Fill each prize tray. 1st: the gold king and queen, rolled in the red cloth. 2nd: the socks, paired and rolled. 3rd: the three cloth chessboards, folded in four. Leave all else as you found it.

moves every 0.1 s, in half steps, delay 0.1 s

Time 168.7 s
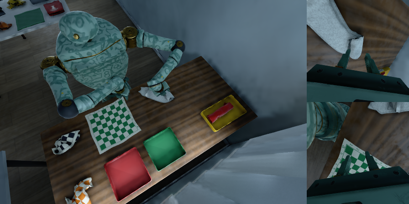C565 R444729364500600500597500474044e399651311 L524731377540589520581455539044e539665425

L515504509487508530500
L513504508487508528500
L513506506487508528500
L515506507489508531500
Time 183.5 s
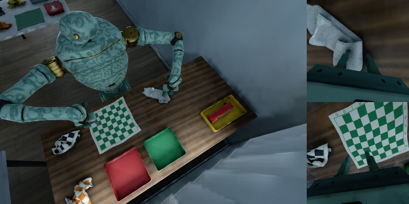C565 R403716310500600500594500534044e335636305 L525748380483598498598518511046e538670450

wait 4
L500502500500500500495
hold
L500502500500500500495
hold
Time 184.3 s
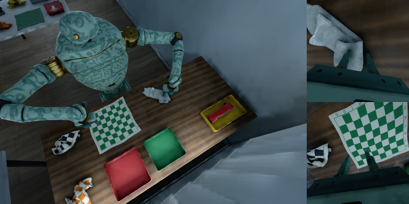C565 R403716310500600500594500534044e335636305 L525748380482598498598518510037e538671449

L500502502500500498495
hold
L502502502500498498495
hold
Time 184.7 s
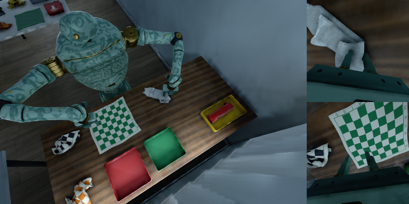C565 R403716310500600500594500534044e335636305 L525748380482598498598518511028e538670450

L502504500500500500495
hold
L500502502500500498495
hold
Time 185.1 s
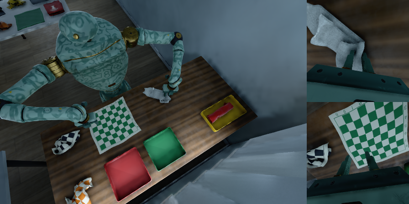C565 R403716310500600500594500534044e335636305 L525748380482598498598518511023e538671450

L502504502502500498495
hold
L502504500500500500495
hold
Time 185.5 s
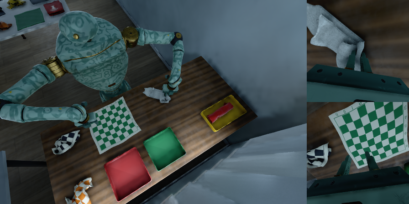C565 R403716310500600500594500534044e335636305 L525748380482598498598518511013e538671449

L500504502500500498497
hold
L502504500500500500497
L502504500500500500497
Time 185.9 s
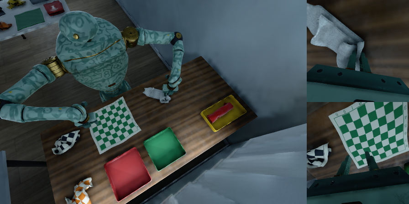C565 R403716310500600500594500534044e335636305 L525748380482598498598518511012e538671450

L502504502500500498497
hold
L502504502500500500497
hold
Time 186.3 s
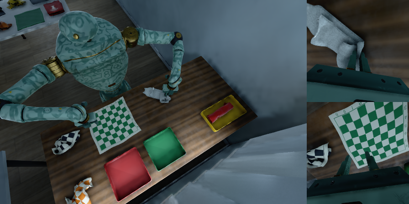C565 R403716310500600500594500534044e335636305 L525748380482598498598518511011e538670450

hold
hold
hold
L498494502503502484500
L498484502505504468500
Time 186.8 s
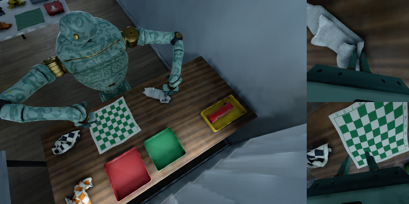C565 R403716310500600500594500534044e335636305 L525748380482598498598519511010e538670450

L496478501504506462500
L494476501504506464497
L494476501504504464500
L493478503502504464500
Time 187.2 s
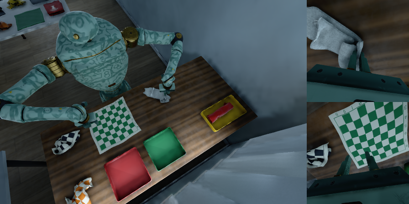C565 R403716310500600500594500534044e335636305 L524744380506600501600494507009e539670447

L491478503502506464500
L491478503502506464500
L488480502502506466500
L488480502502506466500
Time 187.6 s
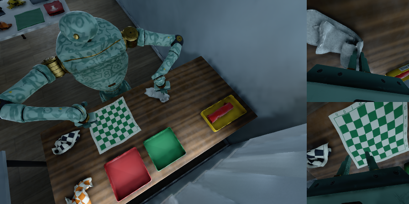C565 R403716310500600500594500534044e335636305 L523739381532595501595468503009e539671442

L488484502502506464500
L484490501502506464500
L477494502500506465500e492504426
L471496503500506465500e487492409
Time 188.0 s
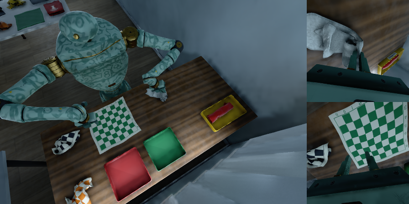C565 R403716310500600500594500534044e335636305 L519736381556583499583444499008e538673431

L469498503500508465500e477478387
L467500503499508467500e462462366
L467506503498504475500e451462370
L465512504499502484500e442474387
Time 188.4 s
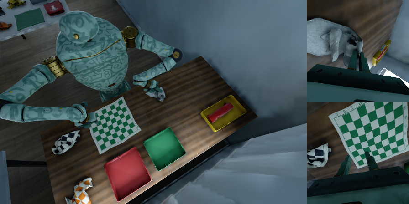C565 R403716310500600500594500534044e335636305 L512736381576565493565424494008e531667401

L463522506500502490500e439490405
L465526504499500492500
L477518502
hold
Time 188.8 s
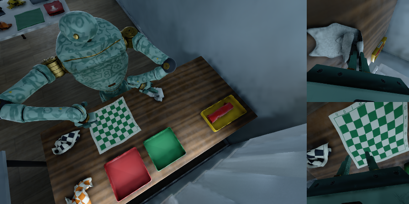C565 R403716310500600500594500534044e335636305 L505740382580559492559419494008e521666386

hold
hold
hold
hold
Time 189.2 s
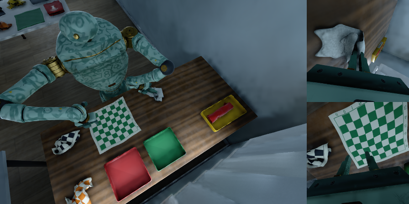C565 R403716310500600500594500534044e335636305 L504741382580559492559419494008e519667385

hold
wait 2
L489500502500502500500
L479502503500504498500
L475502502501506496500
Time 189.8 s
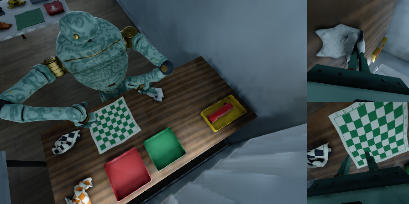C565 R403716310500600500594500534044e335636305 L503741382580559491559419494008e517667382

L479500503
L488500502
L496500501500502500500
hold
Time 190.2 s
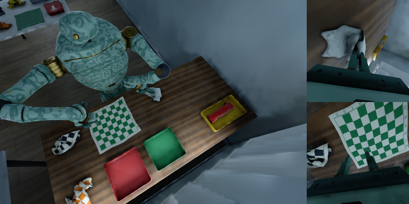C565 R403716310500600500594500534044e335636305 L499741382581558490557418492008e513667378

L500498500
hold
hold
hold
L502492500500500500540e495486493
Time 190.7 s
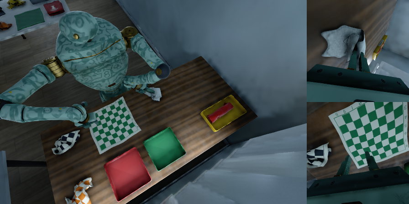C565 R403716310500600500594500534044e335636305 L499741382581558489557418492008e513667378

L506488499500500500540e495478493
L504490501500500500526e498484498
hold
hold
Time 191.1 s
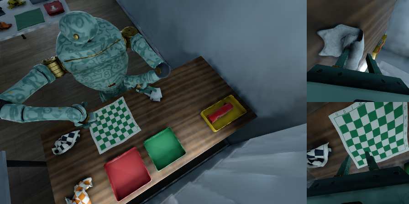C565 R403716310500600500594500534044e335636305 L500740382581558489557419492052e512664378

L500500500
hold
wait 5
L491494503
L483486503
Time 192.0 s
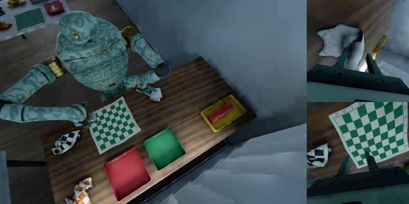C565 R403716310500600500594500534044e335636305 L500740382581558489557418492052e512664378

L477484502
L477484502
L479484505e464478474
L481486505e462476475
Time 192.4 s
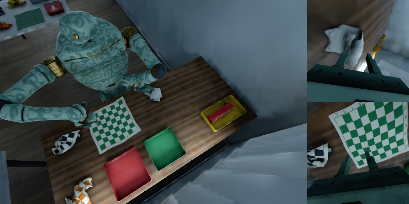C565 R403716310500600500594500534044e335636305 L495736383581558489557418492052e505659372

L488490502e476486486
hold
hold
hold
